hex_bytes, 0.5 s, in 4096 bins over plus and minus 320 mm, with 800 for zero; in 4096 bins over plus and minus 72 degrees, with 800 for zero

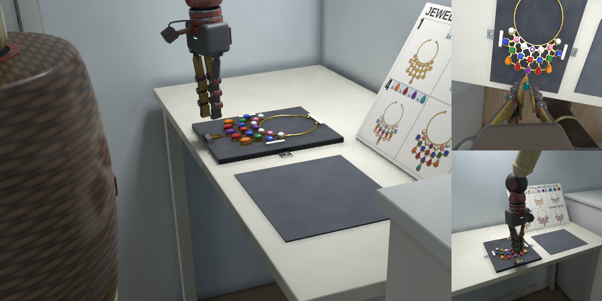R -49 386 1129, 1 100 0, 51 -1 -86, 12. Camera 1246, -2 39 92, 100 6 0

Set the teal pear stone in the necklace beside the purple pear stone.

7FE7F681B800800800FFF
